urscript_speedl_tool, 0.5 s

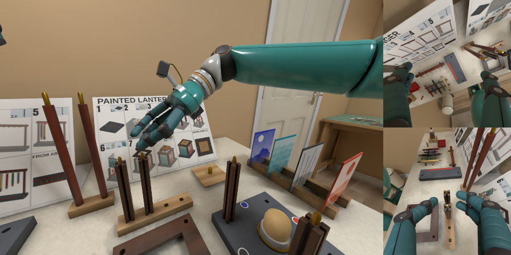R -95 92 232, -71 61 -34, -42 1 91, 34, tips 0 -26 146, 12 25 147, -12 25 147. L -394 -84 246, 0 100 -1, 100 0 -7, 126, tips 0 75 145, 12 -74 147, -12 -74 147. Base. Camera 292, 0 29 96, 100 0 0

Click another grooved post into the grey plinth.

speedl(in_tool([-0.038, 0.001, 0.028, -0.02, -0.01, 0.01]), a=5) # right
rq_move(186) # right
set_thumb([0.000, 0.000, 0.000]) # right
set_index([0.000, 0.000, 0.000]) # right
set_middle([0.000, 0.000, 0.000]) # right
speedl(in_tool([0.000, 0.000, 0.000, 0.00, 0.00, 0.00]), a=5) # left
rq_move(0) # left
set_thumb([0.000, 0.000, 0.000]) # left
set_index([0.000, 0.000, 0.000]) # left
set_middle([0.000, 0.000, 0.000]) # left
set_base([0.000, 0.000, 0.000])
